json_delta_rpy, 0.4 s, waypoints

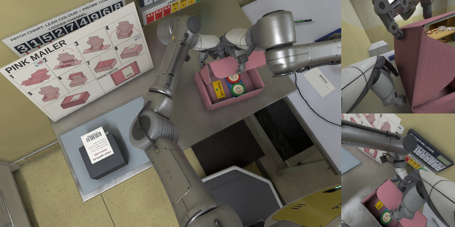R 551 -15 205, -25 1 -97, 95 21 -24, 41, tips 12 11 134, 16 91 135, 7 47 80, -11 44 71. L 620 -23 57, -36 -16 -92, 1 98 -17, 39, tips 12 -13 134, 16 -89 135, 7 -47 80, -11 -44 71. Base. Camera 260 298 975, 26 -10 -96, -37 -93 0

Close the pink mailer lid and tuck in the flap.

{"right": {"position": {"x": -25.2, "y": -2.6, "z": -23.2}, "rotation": {"roll": -1.9, "pitch": -8.2, "yaw": -5.3}, "grip": 0.33, "thumb": {"thumb_x": 0.0, "thumb_y": 5.9, "thumb_z": 0.0}, "index": {"index_x": 0.0, "index_y": -7.6, "index_z": 0.0}, "middle": {"middle_x": 0.0, "middle_y": 0.0, "middle_z": -2.0}, "ring": {"ring_x": 0.0, "ring_y": 0.0, "ring_z": -2.0}}, "left": {"position": {"x": 0.1, "y": 0.2, "z": -0.2}, "thumb": {"thumb_x": 0.4, "thumb_y": 0.6, "thumb_z": 0.0}, "index": {"index_x": -0.3, "index_y": 0.3, "index_z": 0.1}, "middle": {"middle_x": 0.0, "middle_y": 0.0, "middle_z": 0.1}, "ring": {"ring_x": 0.0, "ring_y": 0.0, "ring_z": -0.2}}, "base": {"forward": -0.1, "left": 0.0, "turn_left": 0.0}}
